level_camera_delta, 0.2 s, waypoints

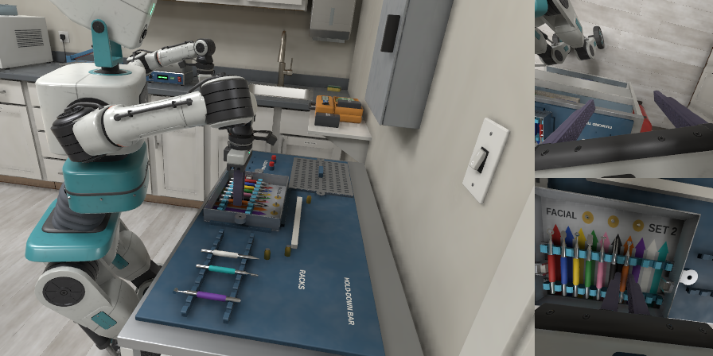R -50 495 907, 0 100 0, -14 0 -99, 15. L -222 373 1357, 0 100 0, -22 0 98, 128. Base. Camera 533, 3 42 91, 100 -7 0

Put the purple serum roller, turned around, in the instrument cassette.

R500485500500500499500 L499499500 B500500500
